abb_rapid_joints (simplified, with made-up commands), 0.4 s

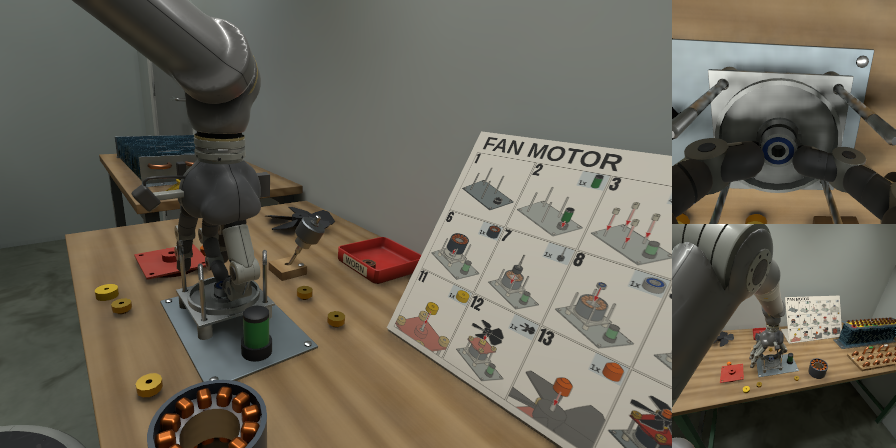R joints 73 37 34 97 -40 63 -129, 450 -406 847, 1 3 -100, 13 99 3, 19, tips 0 -26 159, 30 95 176, 0 16 161, -30 95 176. Torso joints 657. Camera 223 -852 1111, 66 67 -33, 73 -69 5
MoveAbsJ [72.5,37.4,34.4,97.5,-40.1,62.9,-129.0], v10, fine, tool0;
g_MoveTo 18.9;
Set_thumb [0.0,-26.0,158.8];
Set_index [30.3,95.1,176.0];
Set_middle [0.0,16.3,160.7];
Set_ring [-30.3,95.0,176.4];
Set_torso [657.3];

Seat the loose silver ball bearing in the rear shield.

MoveAbsJ [72.2,38.2,34.0,97.6,-40.3,61.9,-128.3], v20, fine, tool0;
g_MoveTo 4.2;
Set_thumb [0.0,-20.5,156.5];
Set_middle [0.0,8.9,156.8];
Set_ring [-30.3,94.9,176.5];
